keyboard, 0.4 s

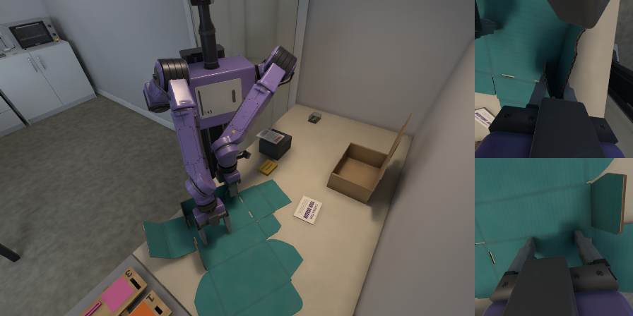R -113 707 389, 13 96 -24, -88 0 -47, 80. L -65 678 555, 0 100 -1, -48 1 88, 30. Base. Camera 725, -4 68 74, 100 6 0

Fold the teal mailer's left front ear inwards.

L> d20 r51 w1 q4 x1
